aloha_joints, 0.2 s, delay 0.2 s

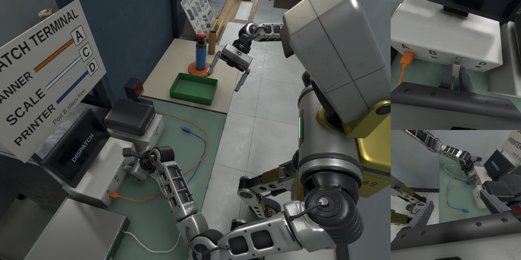R joints 55 92 -47 123 -37 55 -85, 361 -211 266, 22 84 -49, 91 0 42, 110. L joints 51 24 -56 86 20 -71 -129, 623 129 53, 70 1 -71, 1 -100 0, 17. Torso joints 372. Base. Camera 279 437 778, 18 -60 -78, -96 -29 0
[0.893, 0.419, -0.980, 1.502, 0.341, -1.238, -2.251, 0.15, 0.958, 1.607, -0.816, 2.147, -0.648, 0.953, -1.492, 1.00, 0.372, 0.000, 0.000, 0.000]

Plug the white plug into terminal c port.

[0.914, 0.398, -0.979, 1.439, 0.351, -1.208, -2.272, 0.00, 0.958, 1.601, -0.816, 2.142, -0.652, 0.956, -1.489, 1.00, 0.372, 0.000, 0.000, 0.000]
